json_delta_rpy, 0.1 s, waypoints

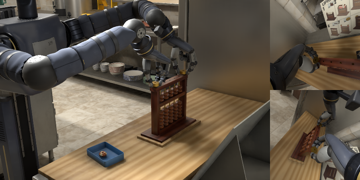R 551 44 231, 0 0 -100, 32 95 -1, 21, tips 15 31 123, 24 66 125, 7 67 125, -10 40 61, -20 39 55. L 592 218 231, 0 1 -100, -94 -33 0, 20, tips 17 -29 124, 23 -65 125, 6 -65 124, -10 -40 61, -21 -39 55. Base. Camera 1025 -986 614, -44 83 -34, 89 46 -3

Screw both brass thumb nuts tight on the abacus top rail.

{"right": {"position": {"x": -0.6, "y": 0.1, "z": 0.5}, "rotation": {"roll": 0.1, "pitch": -0.2, "yaw": -24.0}, "grip": 0.06, "thumb": {"thumb_x": 1.0, "thumb_y": 8.9, "thumb_z": -2.6}, "index": {"index_x": -1.1, "index_y": -7.0, "index_z": -1.8}, "middle": {"middle_x": -0.3, "middle_y": -8.1, "middle_z": -2.9}, "ring": {"ring_x": 0.0, "ring_y": 0.1, "ring_z": -2.3}, "little": {"little_x": -0.1, "little_y": 0.0, "little_z": -2.0}}, "left": {"position": {"x": 1.0, "y": 1.3, "z": 1.1}, "rotation": {"roll": -0.3, "pitch": 0.1, "yaw": -23.4}, "grip": 0.06, "thumb": {"thumb_x": -1.0, "thumb_y": -13.0, "thumb_z": -3.6}, "index": {"index_x": -1.1, "index_y": 6.9, "index_z": -1.8}, "middle": {"middle_x": 0.0, "middle_y": 5.3, "middle_z": -1.8}, "ring": {"ring_x": -0.1, "ring_y": -0.1, "ring_z": -2.1}, "little": {"little_x": -0.1, "little_y": -0.1, "little_z": -2.0}}, "base": {"forward": 0.1, "left": 0.0, "turn_left": 0.0}}
